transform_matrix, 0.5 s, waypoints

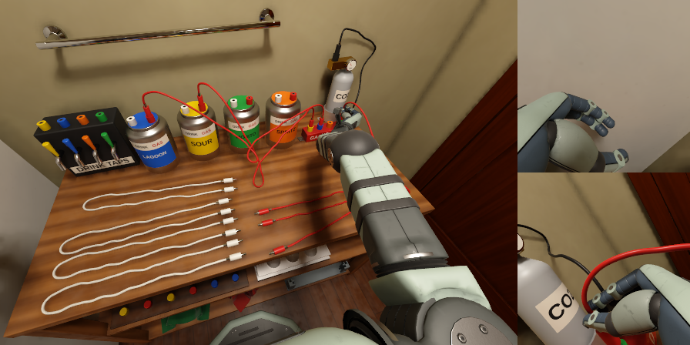R 712 -529 115, 98 -15 -10, -15 -99 4, 1, tips 13 29 106, 20 43 106, 5 44 106, -8 34 52. L 503 503 175, 91 7 -41, 15 -97 18, 27, tips 13 -20 104, 20 -59 105, 5 -59 106, -8 -34 55. Base. Head -16 50. Camera 127 -21 583, 62 -18 -77, -28 -96 0
right matrix: 0.108 -0.146 0.983 0.712 0.021 -0.989 -0.149 -0.529 0.994 0.037 -0.104 0.115; gripper: 0.001; thumb: 0.013 0.029 0.106; index: 0.020 0.043 0.106; middle: 0.005 0.044 0.106; ring: -0.008 0.034 0.052
left matrix: 0.381 0.154 0.912 0.503 0.230 -0.971 0.068 0.503 0.896 0.184 -0.405 0.175; gripper: 0.027; thumb: 0.013 -0.020 0.104; index: 0.020 -0.059 0.105; middle: 0.005 -0.059 0.106; ring: -0.008 -0.034 0.055
base: 0.000 0.000 0.000
head: -0.282 0.872

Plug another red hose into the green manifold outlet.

right matrix: 0.103 -0.146 0.984 0.710 0.018 -0.989 -0.148 -0.527 0.995 0.033 -0.099 0.091; gripper: 0.000; thumb: 0.016 0.059 0.093; index: 0.017 0.030 0.100; middle: 0.004 0.031 0.098; ring: -0.008 0.034 0.049
left matrix: 0.380 0.153 0.912 0.503 0.229 -0.971 0.068 0.503 0.896 0.183 -0.404 0.175; thumb: 0.012 -0.019 0.104; middle: 0.005 -0.061 0.105
